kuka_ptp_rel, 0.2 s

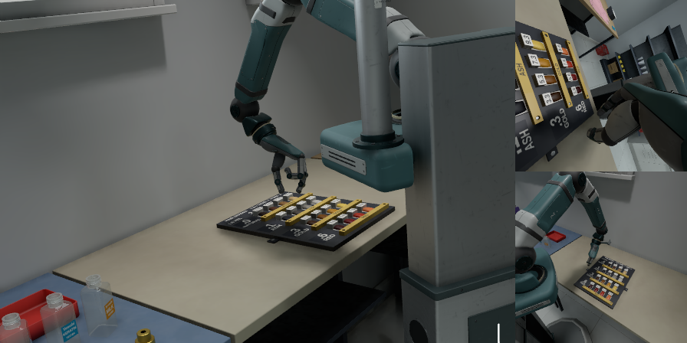R joints -28 50 100 72 150, 379 174 133, -27 20 -94, -62 -78 2, 17, tips 15 24 124, 15 69 126, 6 44 75. Torso joints 799. Base. Camera -978 708 582, 92 -31 -26, -34 -93 -11

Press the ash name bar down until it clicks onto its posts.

PTP_REL {A1 -1.63, A2 -0.32, A3 1.05, A4 -1.00, A5 0.44}
GRIP(17.2)
